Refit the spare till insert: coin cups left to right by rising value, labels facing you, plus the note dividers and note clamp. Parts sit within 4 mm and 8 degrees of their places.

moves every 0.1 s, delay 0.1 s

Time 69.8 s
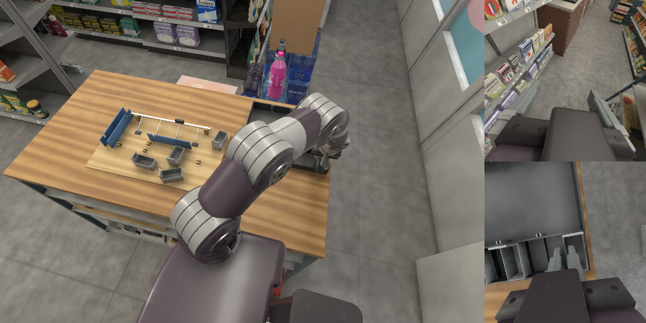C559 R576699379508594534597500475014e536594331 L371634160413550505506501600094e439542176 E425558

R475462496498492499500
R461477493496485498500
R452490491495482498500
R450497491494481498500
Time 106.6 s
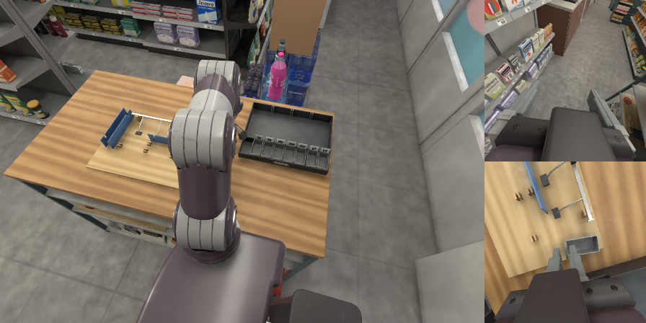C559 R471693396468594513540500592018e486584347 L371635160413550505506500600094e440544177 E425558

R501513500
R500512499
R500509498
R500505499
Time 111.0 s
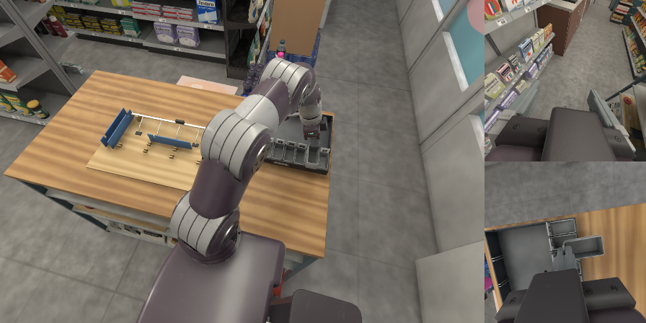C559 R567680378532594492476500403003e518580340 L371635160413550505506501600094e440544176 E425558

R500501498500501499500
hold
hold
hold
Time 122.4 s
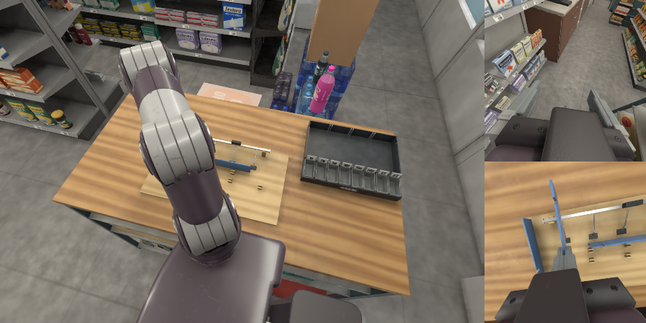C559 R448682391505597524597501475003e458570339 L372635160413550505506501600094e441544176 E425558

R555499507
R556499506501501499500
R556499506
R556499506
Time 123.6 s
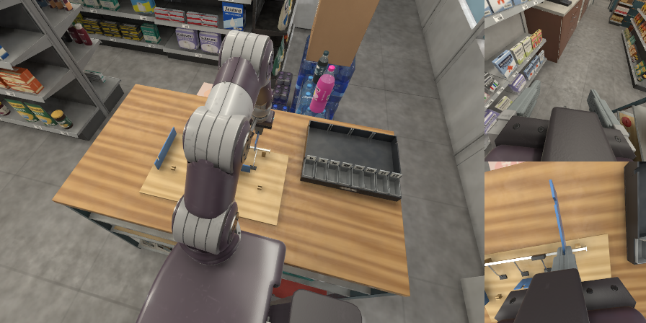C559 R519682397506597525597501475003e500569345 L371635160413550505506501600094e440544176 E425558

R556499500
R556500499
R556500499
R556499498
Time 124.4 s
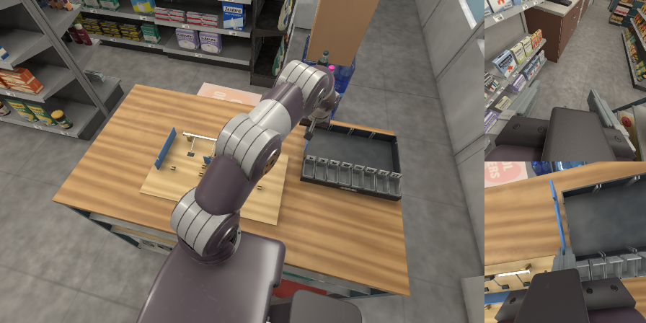C559 R566682396506597525597501475003e526582341 L371635160413550505506500600094e440544176 E425558

R553503497
R547507497
R531512497
R515513498
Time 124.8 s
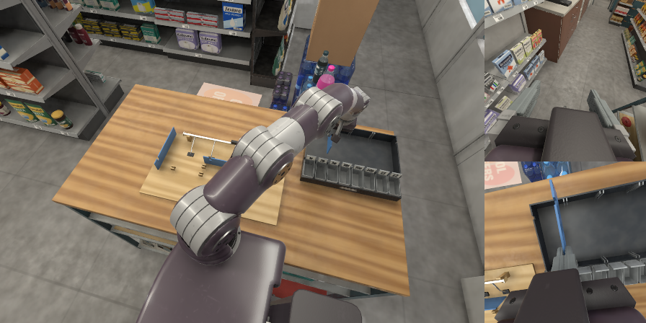C559 R587684394506597524597501475003e537596338 L371635160413550505506500600094e440544176 E425558

R505508500
R500502500
hold
hold
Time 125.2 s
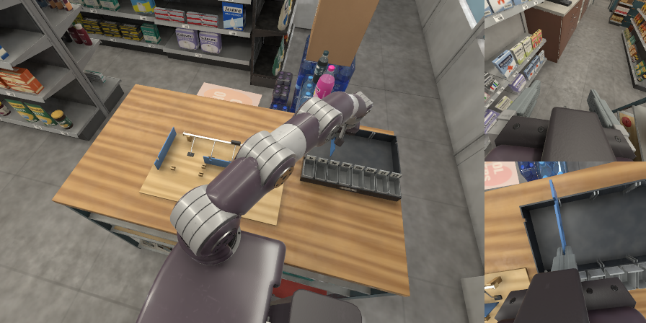C559 R590688394506597525597500475003e539603338 L371635160413550505506501600094e440544176 E425558

hold
hold
R498498500
hold
R498498499
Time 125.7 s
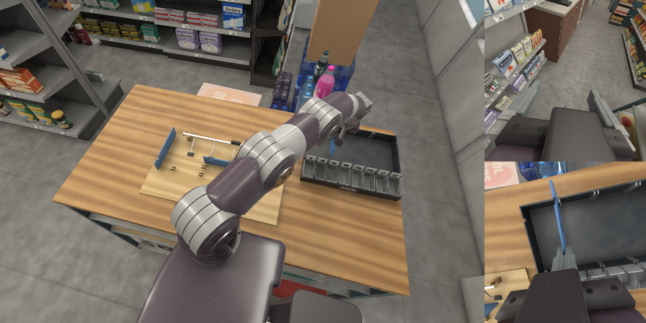C559 R590688394506597525597500475003e539603338 L371635160413550505506501600094e440544176 E425558

hold
hold
hold
R498503497
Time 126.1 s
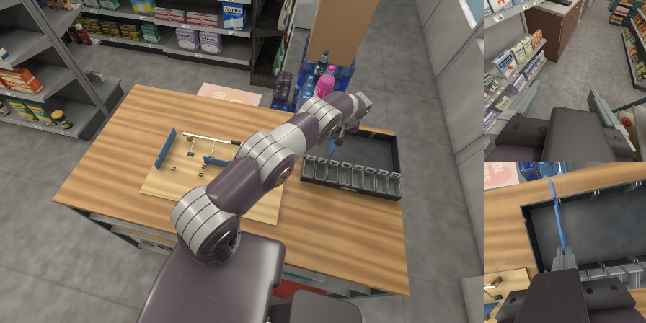C559 R590688394506597525597500475003e539603338 L371635160413550505506501600094e440544176 E425558

R497508494
R497509494
R498507496
R499507498
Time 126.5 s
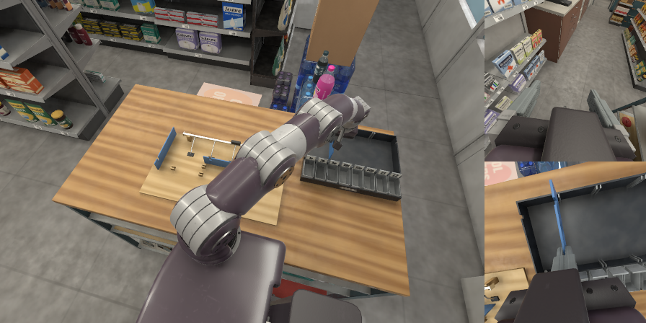C559 R589691392506597525597500475003e539603337 L371635160413550505506501600094e440544176 E425558

R499507499
R499507501
R499507502
R499509500
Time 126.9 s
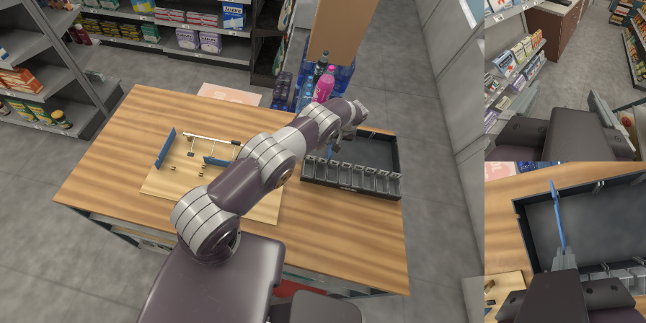C559 R589695392506597525597500474003e539606338 L371635160413550505506501600094e440544176 E425558

R499510499
R498513499
R499513500
R499511499
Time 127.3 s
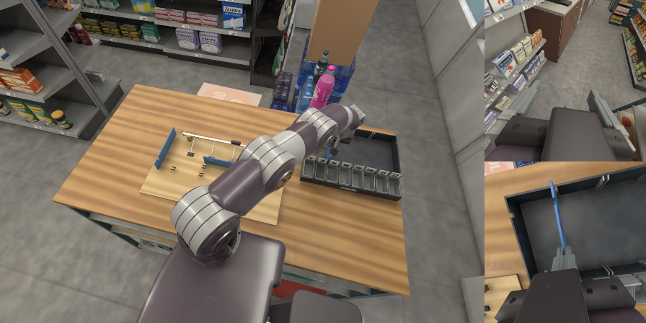C559 R589700392506597525597500475003e540611338 L371635160413550505506501600094e440544176 E425558

R499508499
R498505499
R498503499
hold
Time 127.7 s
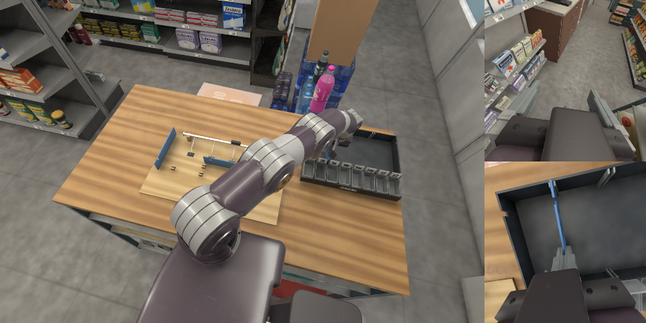C559 R589704392507597525597500475003e539615338 L371635160413550505506501600094e440544176 E425558

hold
R498499499500500500511
R498497499
R498487500
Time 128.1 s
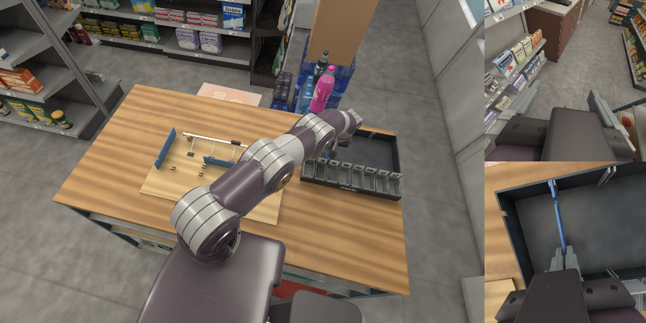C559 R589704392506597524597500475014e539616338 L371635160413550505506501600094e440544176 E425558

R498474500500500500506
R492462499500498500500
R483456499499494499500
R467465500497485497500
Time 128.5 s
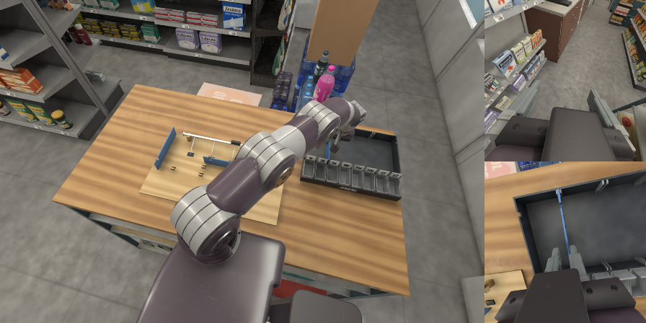C559 R587693392507597525597499477020e539605338 L371635160413550505506501600094e440544176 E425558

R452482501495476495500
R444493501495471495500
R442497501495470495500
R443499501495471495500
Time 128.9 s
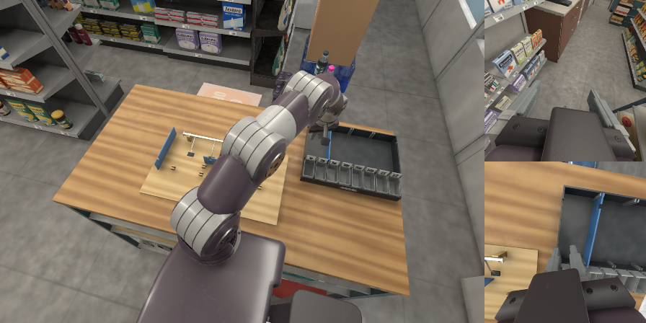C559 R568686393506598521599492511020e530588340 L371635160413550505506501600094e440544176 E425558

R442499500495470496500
R442499500495470497500e473482511 Le500500501
R443499500495470497500
R443499501496470497500
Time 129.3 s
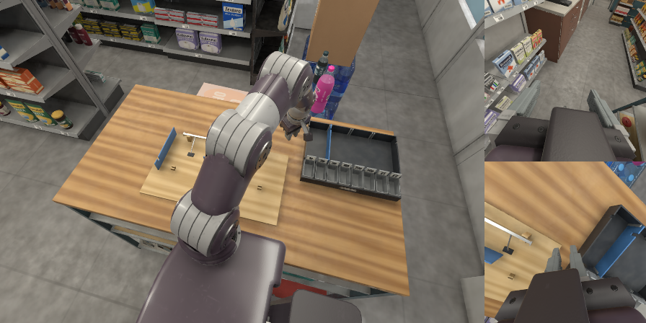C559 R544686394504599517584488552020e518580344 L371636160413550505506501600094e440545177 E425558

R443499501496470497500
R443499500496470497500
R443499501496470497500
R443499501496470498500
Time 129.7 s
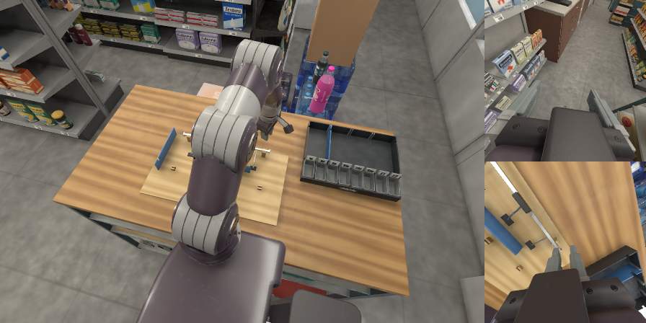C559 R520686395504599512553488584020e505575348 L371636160413550505506501600094e440545176 E425558

R443499500496470499500
R444499501496470499500
R444500501496470499500
R443500501497470500500
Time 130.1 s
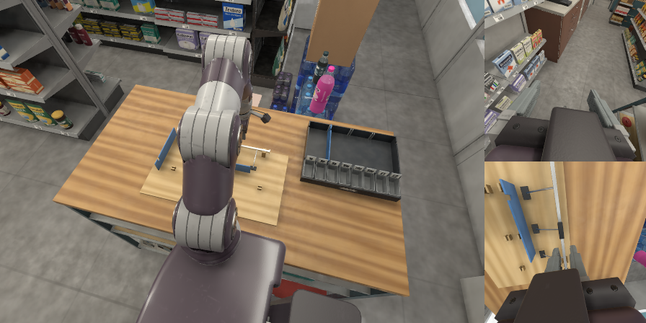C559 R496686396502600507512492599020e491573350 L371636160413550505506501600094e440545176 E425558

R444499501497470500500
R444499501497470500500
R444499501497470501500
R443499501497470501500
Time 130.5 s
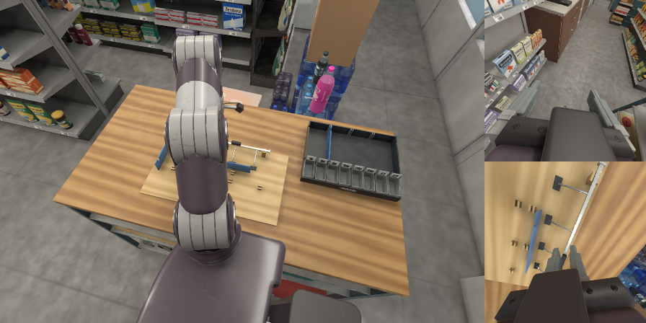C559 R473686397501600503468497595020e477574352 L371636160413550505506501600094e441545176 E425558

R444499501497470501500
R443499501497470502500
R443499501497470502500
R444499501497470502500
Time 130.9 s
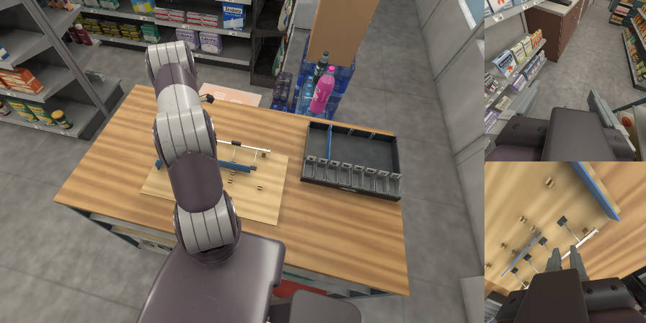C559 R449686398500600499431501572020e463578352 L372636160413550505506501600094e441545176 E425558

R444501501497470503500
R447506501497471503500
R453512501498473503500
R469516500499483503500
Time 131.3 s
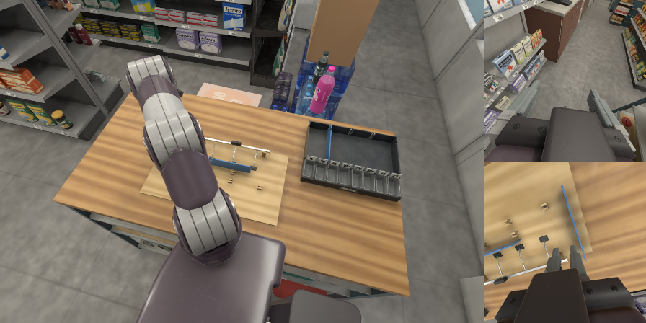C559 R426688398499600494407502536020e451586353 L372636160413550505506501600094e441545176 E425558

R485516500500493502500
R496510500
R500503499
hold
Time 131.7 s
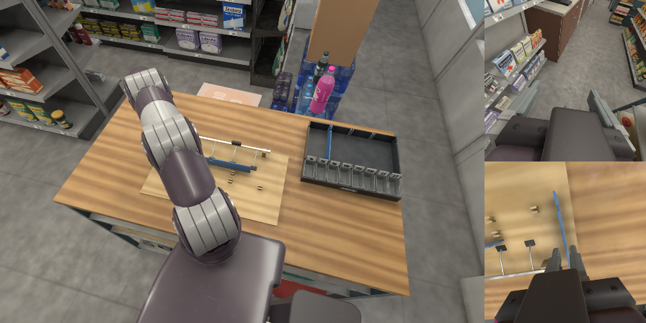C559 R420694399499600493403500526020e446595353 L372636160413550505506501600094e441545176 E425558

hold
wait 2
R501499499
R502499499
hold
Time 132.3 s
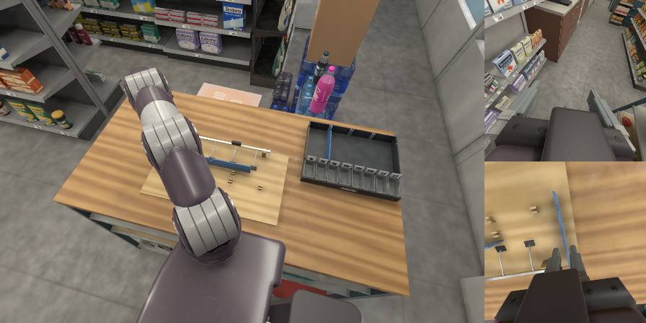C559 R420694399498600493403500526020e446595353 L372636160413550505506501600094e441545176 E425558

hold
hold
R501498502501500500500
R502499506502500500500
R503499508503500500500
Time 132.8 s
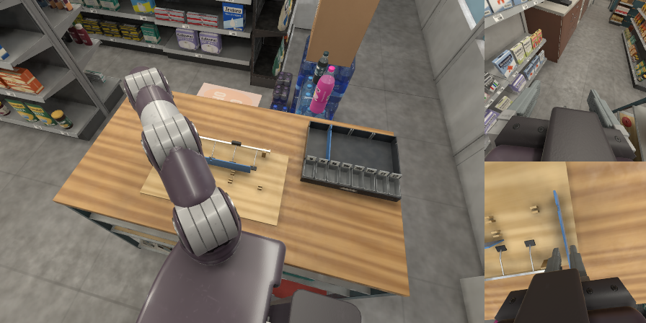C559 R420694399498600494403500526020e446595353 L372636160413550505506501600094e441545176 E425558

R503500508503500499500
R502506506503500499500
R502513505503500499500
R502518505
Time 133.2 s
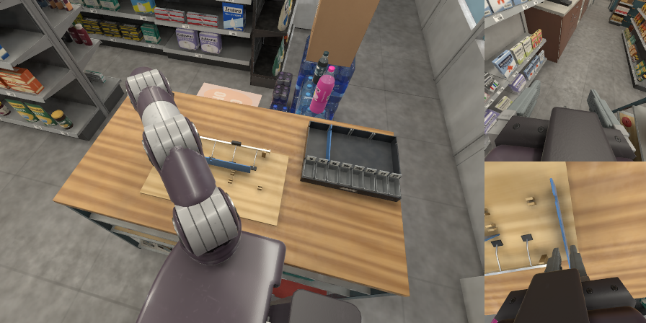C559 R421695403499600497403500526020e446597354 L372636160413550505506501600094e441545176 E425558

R501520503502499500500
R501517501
R501513500
R501507500
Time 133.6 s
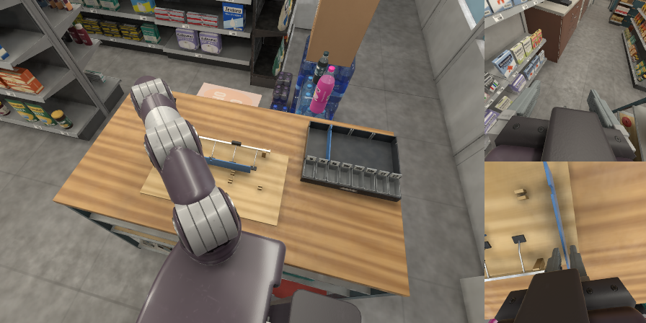C559 R422703404500600500403500525020e446604355 L372636160413550505506501600094e441545176 E425558

R500504499500501500480
R500501499
hold
hold
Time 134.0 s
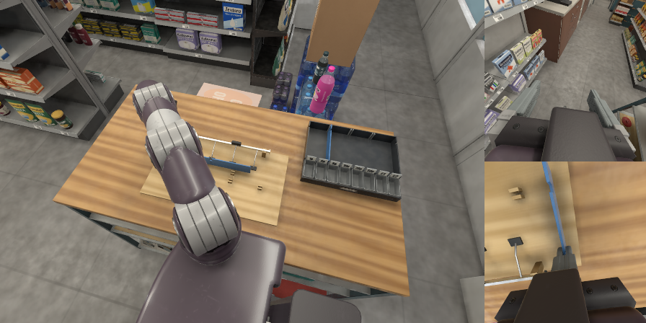C559 R421706404500600500403500526003e446606355 L372636160413550505506501600094e441545176 E425558

R501497499
R501489499
R501478499
R501462499
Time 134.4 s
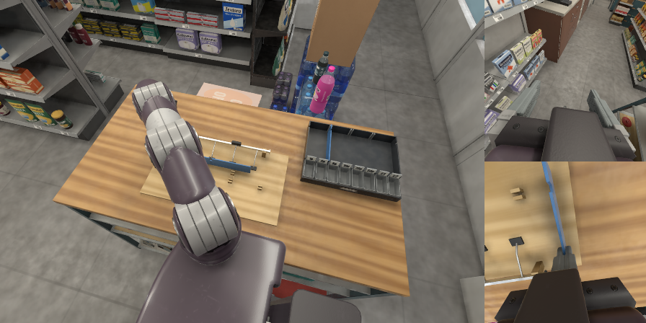C559 R422704404500600500403500526003e446605355 L372636160413550505506501600094e441545176 E425558

R503452499500501500500
R514456499500509500500
R526468499499518500500
R534482500499525500500
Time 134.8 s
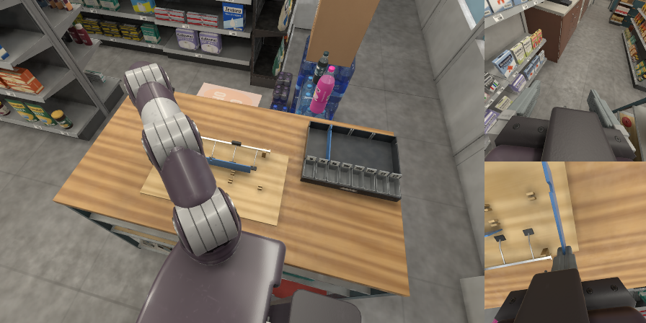C559 R424688404499600501405499531003e449590353 L372636160413550505506501600094e441545176 E425558

R537493500499529499500
R537498500499530499500
R537499501500530500500
R537499500500530500500
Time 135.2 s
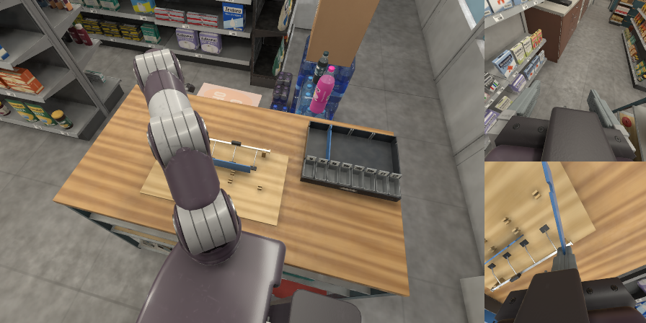C559 R438683405499600500425499566003e457583353 L372636160413550505506501600094e441545176 E425558

R537499500499530499500
R537498500499530499500
R536499500500531499500
R536499500500530499500
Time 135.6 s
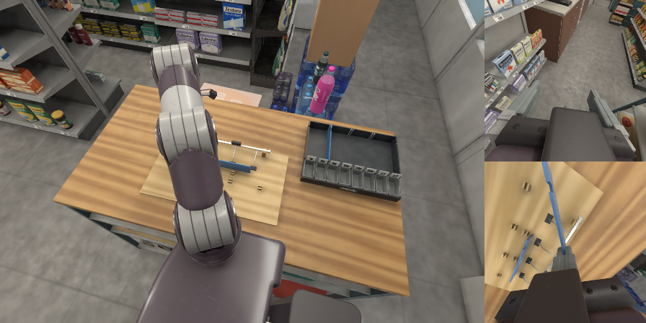C559 R454683405499600500461500592003e466580354 L372636160413550505506501600094e441545176 E425558

R536499499500530500500
R536499500500530500500
R536499500500530499500
R536498500500530499500
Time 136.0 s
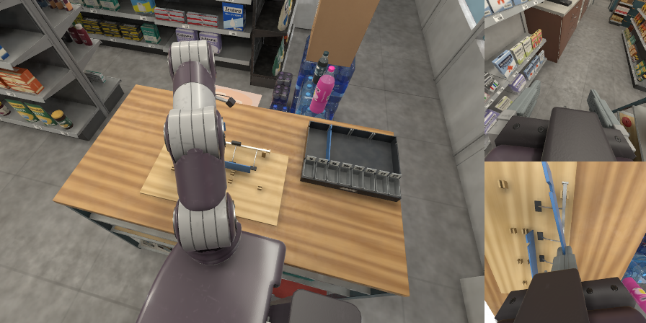C559 R470683405499600500506500600003e475579355 L371636160413550505506501600094e441545176 E425558

R536499500500530500500
R536499500500530500500
R536499500500530499500
R536498500500530499500
